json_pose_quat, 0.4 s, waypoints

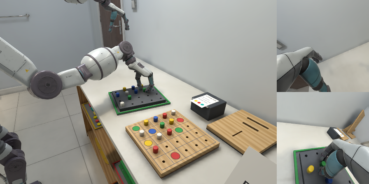R 784 -372 46, 0 1 -100, 40 -91 -1, 22, tips 21 36 154, 34 79 155, 9 80 155. L 879 -3 340, 0 0 -100, -100 0 0, 119, tips 22 14 152, 30 -130 154, 6 -130 154. Camera 174 -1078 512, 55 69 -47, 77 -64 -3
{"right": {"position": [0.784, -0.372, 0.046], "rotation": [0.005, -0.978, -0.207, -0.003], "gripper": 0.022, "thumb": [0.021, 0.036, 0.154], "index": [0.034, 0.079, 0.155], "middle": [0.009, 0.080, 0.155]}, "left": {"position": [0.879, -0.003, 0.340], "rotation": [0.000, 0.707, -0.707, 0.000], "gripper": 0.119, "thumb": [0.022, 0.014, 0.152], "index": [0.030, -0.130, 0.154], "middle": [0.006, -0.130, 0.154]}}

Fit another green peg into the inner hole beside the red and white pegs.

{"right": {"position": [0.784, -0.372, 0.047], "gripper": 0.012, "thumb": [0.021, 0.042, 0.153], "index": [0.034, 0.075, 0.155], "middle": [0.009, 0.076, 0.155]}, "left": {"position": [0.879, -0.003, 0.341]}}
